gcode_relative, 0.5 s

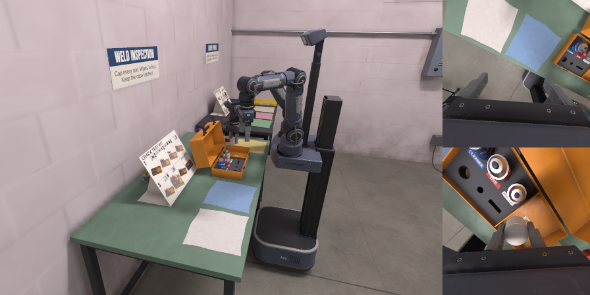R 430 109 172, 0 0 -100, 83 -55 0, 42. L 296 570 402, 0 0 -100, 36 -93 0, 110. Base. Camera 148 1643 804, 21 -89 -40, -97 -24 2

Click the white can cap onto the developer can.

T1 G91 G1 X27.5 Y31.3 Z-8.6 A0.0 B0.0 C0.0 S39.7
